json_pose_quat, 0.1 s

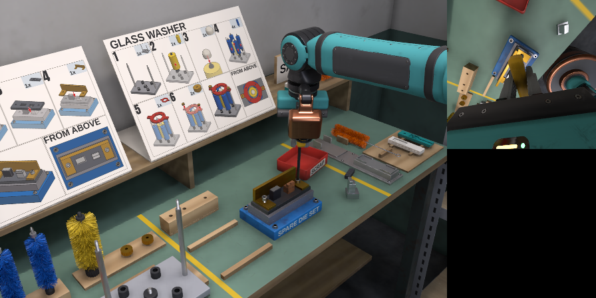R 703 -37 185, 1 1 -100, -68 -73 -1, 19. Camera 18 713 749, 69 -53 -50, -62 -78 -4
{"arm": {"position": [0.703, -0.037, 0.185], "rotation": [0.004, -0.931, 0.366, -0.002], "gripper": 0.019}}

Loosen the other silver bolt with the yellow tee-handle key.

{"arm": {"position": [0.703, -0.036, 0.188], "rotation": [0.001, -0.980, 0.198, 0.001], "gripper": 0.000}}
